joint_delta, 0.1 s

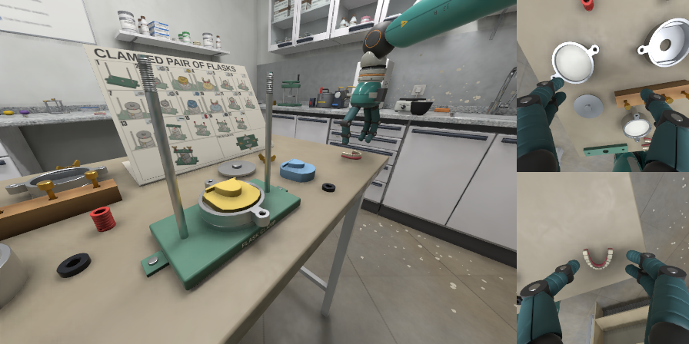R joints 80 96 -77 79 -76 75 -83, 463 -560 56, 1 0 -100, -10 -100 0, 67, tips 0 -43 145, 12 41 147, -12 41 147. L joints 103 61 -77 74 -82 90 -54, 585 263 125, 0 0 -100, 0 -100 0, 110, tips 0 65 145, 12 -63 147, -12 -63 147. Torso joints 448. Base. Head -32 24. Camera 184 -48 173, 78 -48 -41, -52 -85 0

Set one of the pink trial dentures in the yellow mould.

R493491498502496489514501t500499500i500500500m500500500 L500500500499500500500501t500500500i500500500m500500500 B500500500
